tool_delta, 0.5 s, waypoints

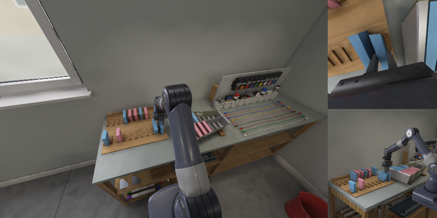R -25 663 589, 0 100 1, 96 0 27, 26. Base. Camera 760, 0 65 76, 100 0 0

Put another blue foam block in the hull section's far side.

R500500492500500500495 B500500500
